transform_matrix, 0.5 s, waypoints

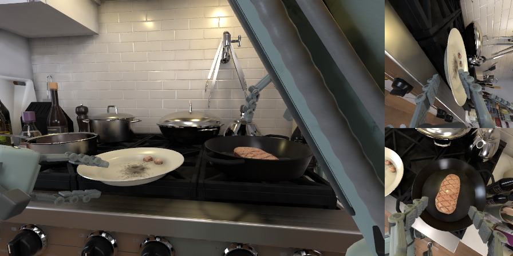R 374 -477 192, 43 -20 -88, -42 -91 0, 100. L 550 -117 70, 32 -87 -37, 13 -35 93, 50. Camera 141 -57 227, 78 -61 -14, -62 -79 0
right matrix: 0.800 -0.423 0.426 0.374 -0.373 -0.906 -0.201 -0.477 0.471 0.002 -0.882 0.192; gripper: 0.100
left matrix: 0.940 0.129 0.317 0.550 0.342 -0.347 -0.873 -0.117 -0.003 0.929 -0.370 0.070; gripper: 0.050

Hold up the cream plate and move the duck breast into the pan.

right matrix: 0.801 -0.424 0.424 0.374 -0.376 -0.906 -0.195 -0.477 0.467 -0.003 -0.884 0.193; gripper: 0.099
left matrix: 0.940 0.130 0.315 0.522 0.340 -0.349 -0.873 -0.040 -0.004 0.928 -0.372 0.102
